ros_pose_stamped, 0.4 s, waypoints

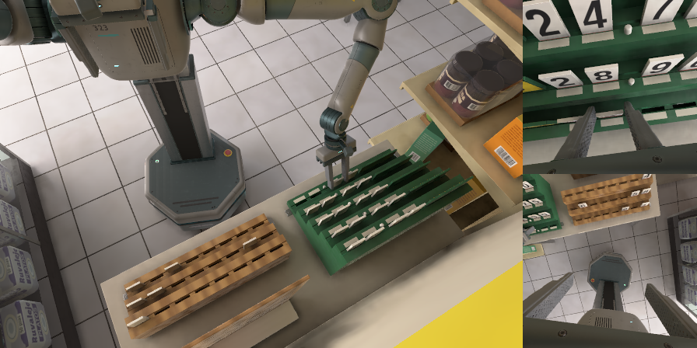R 359 53 643, 0 0 -100, 0 -100 0, 128. L 425 590 67, 41 15 -90, 35 -94 0, 51. Base. Camera 867 236 1150, -42 7 -90, 14 99 1
right_pose: {position: {x: 0.3587, y: 0.0534, z: 0.6426}, orientation: {x: 1.000, y: 0.000, z: -0.001, w: 0.000}}
right_gripper: {position: 0.1280}
left_pose: {position: {x: 0.4254, y: 0.5900, z: 0.0672}, orientation: {x: -0.959, y: -0.174, z: -0.218, w: 0.038}}
left_gripper: {position: 0.0507}
base: {forward: 0.0000, left: 0.0000, turn_left: 0.000}

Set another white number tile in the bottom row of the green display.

right_pose: {position: {x: 0.3586, y: 0.0525, z: 0.6426}, orientation: {x: 1.000, y: 0.000, z: -0.001, w: 0.000}}
left_pose: {position: {x: 0.4174, y: 0.5685, z: 0.1153}, orientation: {x: -0.959, y: -0.172, z: -0.220, w: 0.040}}
base: {forward: 0.0005, left: -0.0008, turn_left: 0.001}
